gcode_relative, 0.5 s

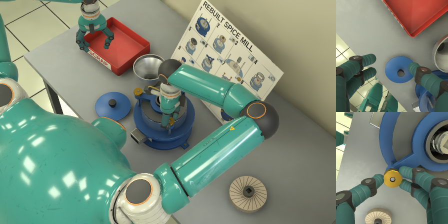R 366 -56 172, -1 0 -100, 96 29 -1, 22, tips 0 -21 145, 12 19 147, -12 18 147. L 441 317 204, 0 1 -100, 66 -75 -1, 48, tips 0 33 146, 12 -32 146, -12 -32 146. Base. Camera -293 -529 1382, 46 34 -82, 60 -80 1

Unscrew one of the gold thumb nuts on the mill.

T1 G91 G1 X0.8 Y-0.3 Z0.0 A0.4 B0.0 C59.3 S6.4
T1 M100 (thumb) 0.0 2.3 -0.9
T1 M100 (index) 0.0 -1.4 -0.9
T1 M100 (middle) 0.0 -1.3 0.0
T2 G91 G1 X0.0 Y0.0 Z0.0 A0.0 B0.0 C0.0 S48.8
